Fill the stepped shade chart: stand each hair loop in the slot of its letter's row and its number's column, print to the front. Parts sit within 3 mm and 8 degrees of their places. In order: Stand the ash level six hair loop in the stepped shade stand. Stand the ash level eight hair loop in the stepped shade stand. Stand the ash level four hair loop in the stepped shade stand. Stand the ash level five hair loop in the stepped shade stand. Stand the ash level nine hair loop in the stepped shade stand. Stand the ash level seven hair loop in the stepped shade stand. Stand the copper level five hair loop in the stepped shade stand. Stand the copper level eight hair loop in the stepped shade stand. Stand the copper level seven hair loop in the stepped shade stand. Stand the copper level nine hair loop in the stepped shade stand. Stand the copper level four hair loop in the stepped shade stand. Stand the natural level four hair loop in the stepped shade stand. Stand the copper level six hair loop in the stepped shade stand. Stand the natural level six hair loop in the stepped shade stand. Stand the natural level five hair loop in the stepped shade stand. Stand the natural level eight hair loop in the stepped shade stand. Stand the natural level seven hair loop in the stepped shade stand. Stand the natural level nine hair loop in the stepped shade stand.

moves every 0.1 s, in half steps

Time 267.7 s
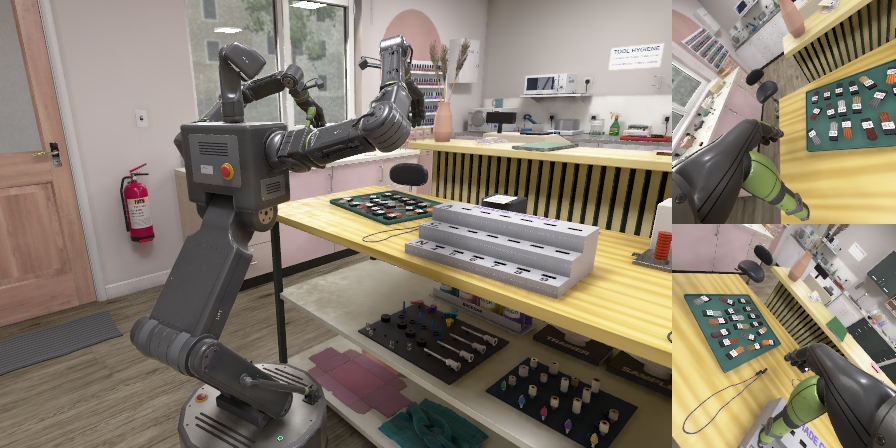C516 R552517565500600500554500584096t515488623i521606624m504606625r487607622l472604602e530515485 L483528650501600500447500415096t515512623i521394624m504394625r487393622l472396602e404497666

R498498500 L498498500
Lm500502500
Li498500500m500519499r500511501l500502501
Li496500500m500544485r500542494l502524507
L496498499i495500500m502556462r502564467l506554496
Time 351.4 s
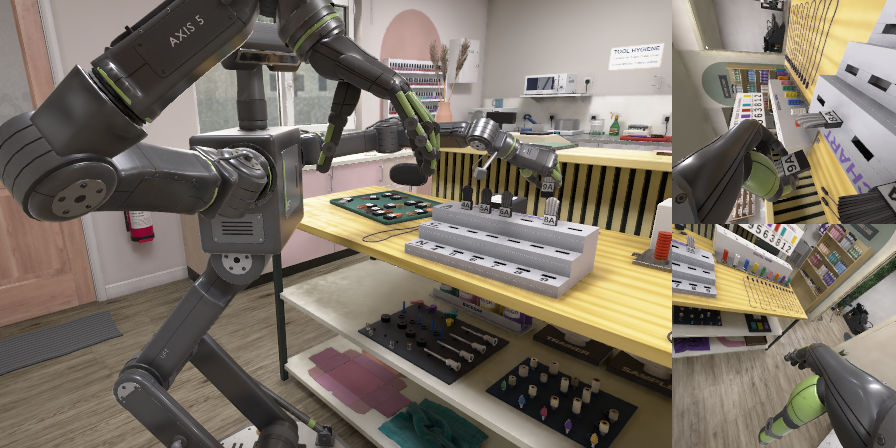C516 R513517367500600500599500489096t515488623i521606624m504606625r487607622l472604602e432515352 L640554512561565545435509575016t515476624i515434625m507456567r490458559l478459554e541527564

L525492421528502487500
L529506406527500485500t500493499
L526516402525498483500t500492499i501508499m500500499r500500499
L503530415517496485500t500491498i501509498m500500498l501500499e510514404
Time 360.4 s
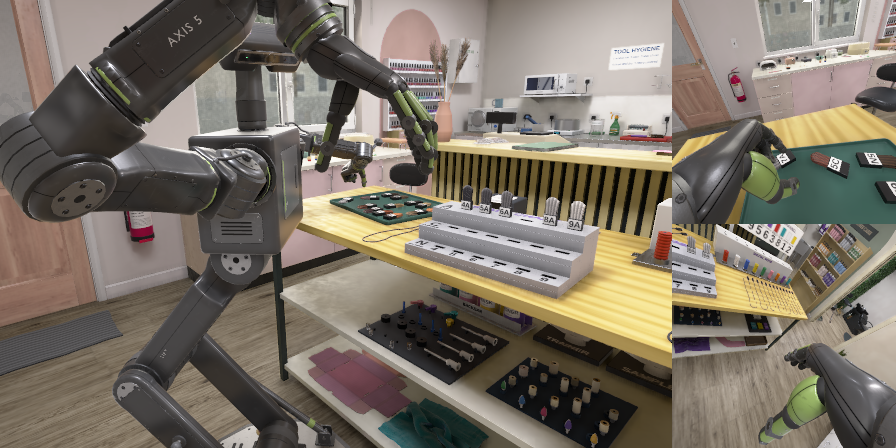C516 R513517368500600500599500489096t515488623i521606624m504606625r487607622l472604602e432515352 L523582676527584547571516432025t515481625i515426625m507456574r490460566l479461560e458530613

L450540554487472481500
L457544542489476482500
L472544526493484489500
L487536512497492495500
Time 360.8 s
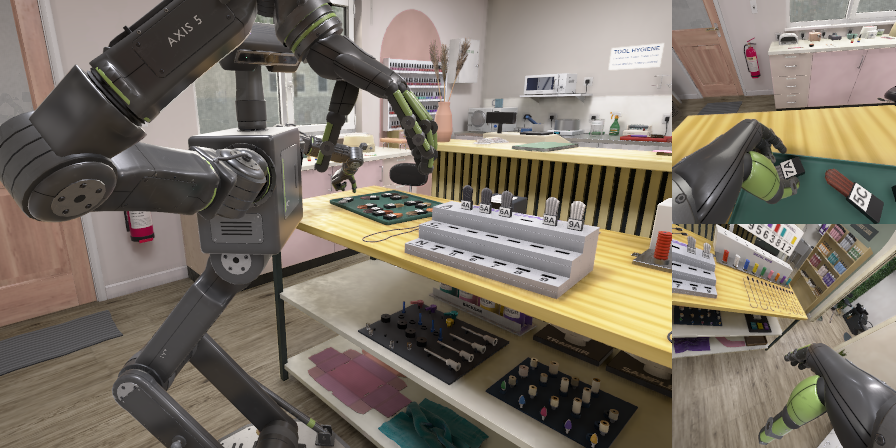C516 R513517368500600500599500489096t515488623i521606624m504606625r487607622l472604602e432515352 L514591686530584546583501444025t515481625i515426625m507456574r490460566l479461560e458531613

L496520501500496498500
L500504498
hold
hold
hold
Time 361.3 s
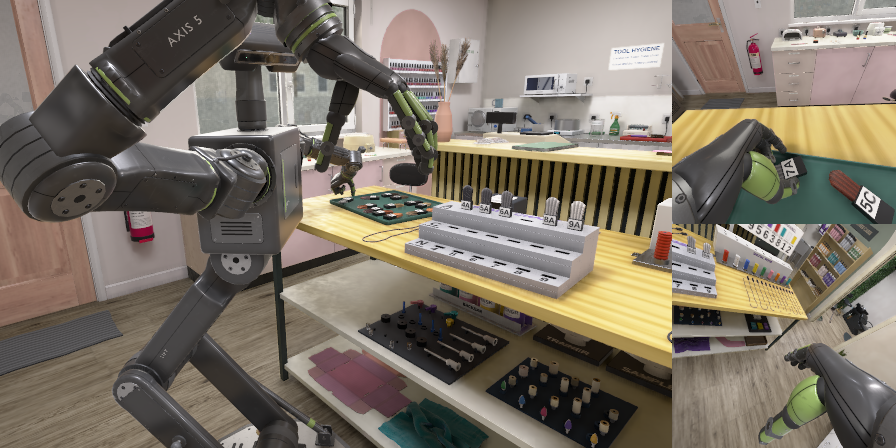C516 R513517368500600500599500489096t515488623i521606624m504606625r487607622l472604602e432515352 L513594686530584546584500446025t515481625i515426625m507456574r490460566l479461560e459531613

hold
L503498497
L507500494
hold
hold
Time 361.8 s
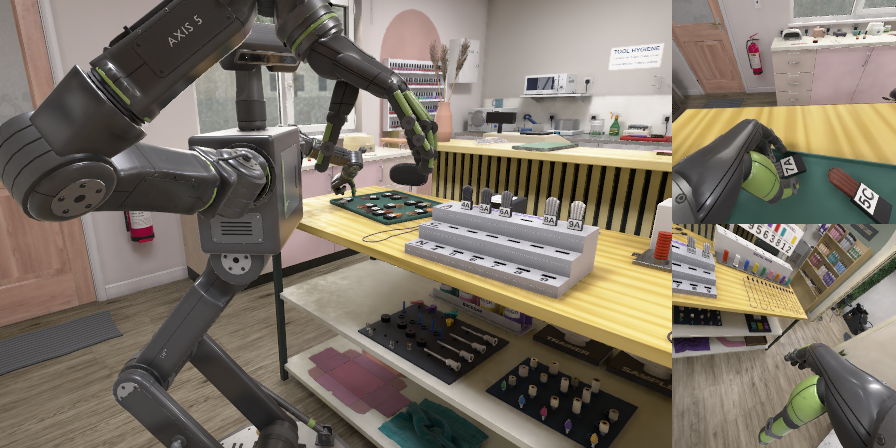C516 R513517368500600500599500489096t515488623i521606624m504606625r487607622l472604602e432515352 L514595686530584546584500446025t515481625i515426625m507456574r490460566l479461560e459531613

hold
L502504500493500489500
L502512500487500481500
L500512500490500486500
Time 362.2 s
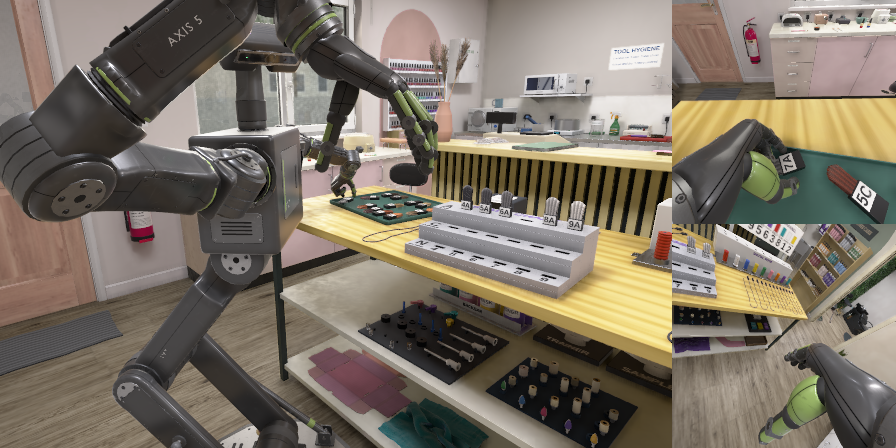C516 R513517368500600500599500489096t515488623i521606624m504606625r487607622l472604602e432515352 L514596686537583541584490446025t515481625i515426625m507456574r490460566l479461560e458531613

L502510500
L507506496
L512502491
L514498490
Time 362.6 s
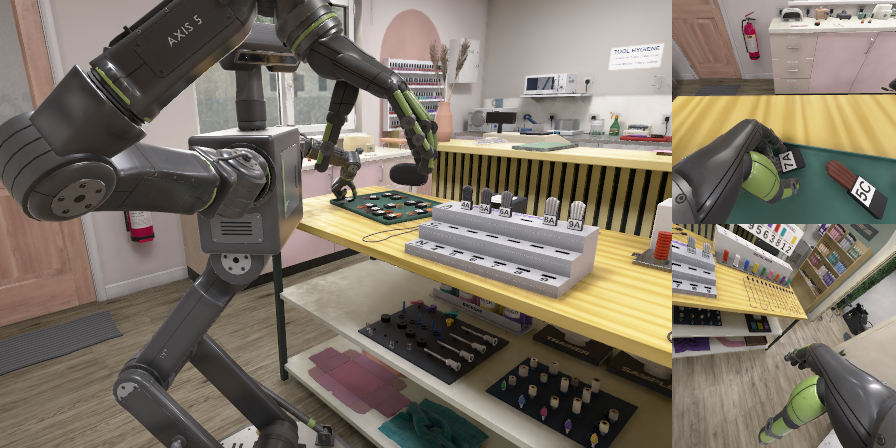C516 R513517368500600500599500489096t515488623i521606624m504606625r487607622l472604602e432515352 L515598685538583541584489446025t515481625i515426625m507456574r490460566l479461560e458532613

L512496491
L509492494
L503488497500500502500
L500488498507500511500
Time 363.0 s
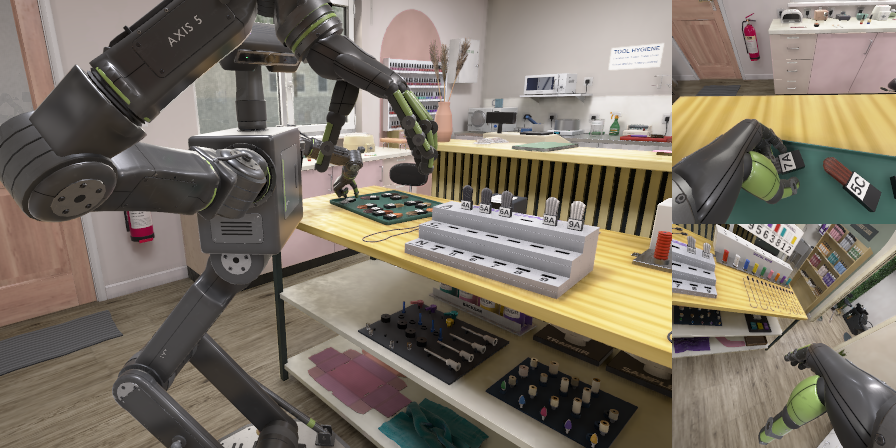C516 R513517368500600500599500489096t515488623i521606624m504606625r487607622l472604602e432515352 L517597684537583541584489446025t515481625i515426625m507456574r490460566l479461560e459531613

L496490499513500517500
L500494498509502512500
L500496498503500505500
hold
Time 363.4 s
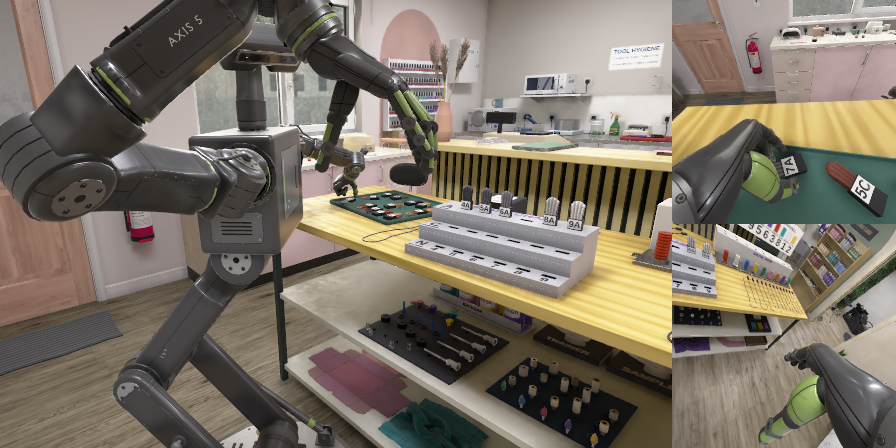C516 R513517368500600500599500489096t515488623i521606624m504606625r487607622l472604602e432515352 L515595684530584546584500446025t515481625i515426625m507456574r490460566l479461560e460531613

L502498500
hold
L500502500500504500500e494506501
L498506500500506500500
L498514500
